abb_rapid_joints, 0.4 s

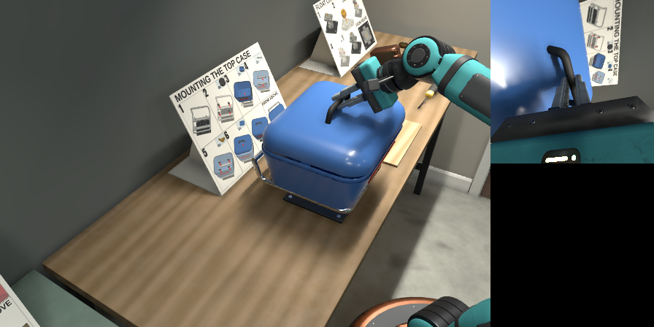R joints 29 -34 118 27 53 55, 445 -125 274, 77 -3 -64, 64 -2 77, 13. Camera 165 787 786, 41 -69 -60, -86 -51 0
MoveAbsJ [29.4,-34.1,117.6,26.7,52.6,54.7], vmax, fine, tool0;
g_MoveTo 13.4;

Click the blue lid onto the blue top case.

MoveAbsJ [29.2,-34.2,118.2,26.7,52.0,54.6], vmax, fine, tool0;
g_MoveTo 0.0;
